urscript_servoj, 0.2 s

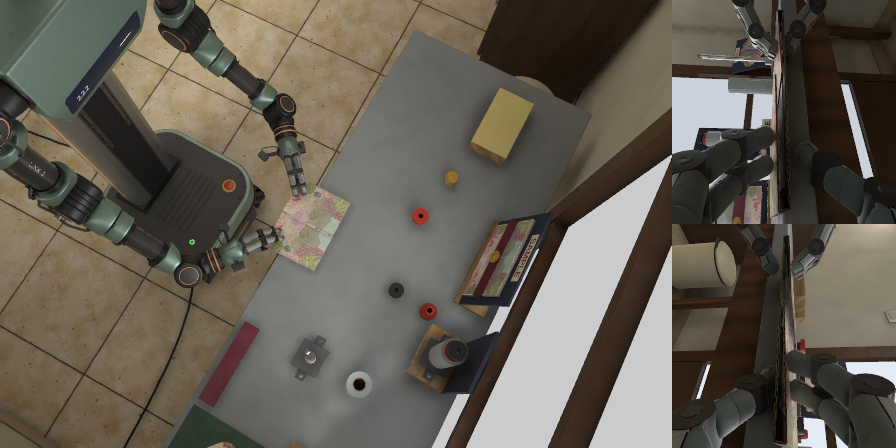R joints 3 0 53 110 -57 -129, 501 -54 763, 61 79 -7, 5 6 100, 0, tips 0 -8 145, 12 8 146, -12 9 146. L joints -3 1 58 116 -53 -131, 490 80 762, 69 -72 -7, -5 5 -100, 13, tips 0 16 145, 12 -15 147, -12 -15 147. Torso joints 754. Base. Camera 814 -322 2189, -13 25 -96, 87 49 1
servoj([0.0486, 0.0031, 0.9164, 1.9177, -1.0023, -2.2529]) # right
rq_move(255) # right
set_thumb([0.000, -0.008, 0.145]) # right
set_index([0.012, 0.008, 0.146]) # right
set_middle([-0.012, 0.009, 0.146]) # right
servoj([-0.0483, 0.0212, 1.0169, 2.0169, -0.9288, -2.2907]) # left
rq_move(228) # left
set_thumb([0.000, 0.016, 0.145]) # left
set_index([0.012, -0.015, 0.147]) # left
set_middle([-0.012, -0.015, 0.147]) # left
set_torso([0.754])
set_base([0.000, 0.000, 0.0000])

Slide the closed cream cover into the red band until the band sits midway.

servoj([0.0486, 0.0033, 0.9172, 1.9148, -1.0012, -2.2509]) # right
set_thumb([0.000, 0.018, 0.128]) # right
set_index([0.012, -0.012, 0.136]) # right
set_middle([-0.012, -0.011, 0.136]) # right
servoj([-0.0501, 0.0204, 1.0215, 2.0118, -0.9260, -2.2857]) # left
rq_move(241) # left
set_thumb([0.000, 0.012, 0.145]) # left
set_index([0.012, -0.010, 0.147]) # left
set_middle([-0.012, -0.010, 0.147]) # left
set_base([0.000, 0.000, 0.0001])
